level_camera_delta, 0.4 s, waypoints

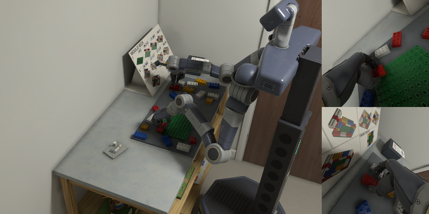R 119 1219 1793, 0 100 0, 31 0 95, 38, tips 15 20 125, 24 74 126, 7 74 125, -10 40 66, -21 39 60. L 40 1233 1415, 0 100 0, 92 0 -39, 26, tips 15 -26 124, 23 -67 125, 6 -67 125, -10 -43 56, -22 -42 51. Base. Camera 1269, 2 62 79, 100 -3 0

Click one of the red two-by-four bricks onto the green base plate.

R500500500t500500500m500500500r500499500l501500500 L501513501500500500485t503471490i498514495m499513495r500500500l500500500 B500500500
